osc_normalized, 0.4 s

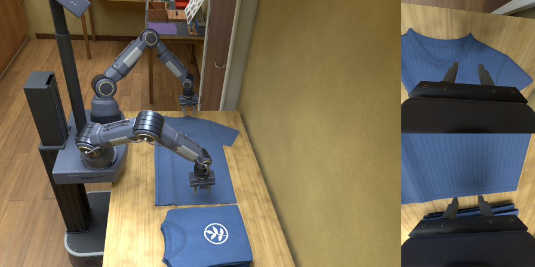R 527 -301 78, 9 0 -100, 100 0 9, 47. L 527 308 78, 9 0 -100, 100 -1 9, 48. Base. Camera 309 -1176 1206, 15 74 -65, 99 -13 9

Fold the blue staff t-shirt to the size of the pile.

[0.277, 0.002, -0.127, 0.001, 0.113, 0.006, 0.08, 0.276, -0.002, -0.127, 0.000, 0.107, 0.001, 0.07, 0.000, 0.000, 0.000]
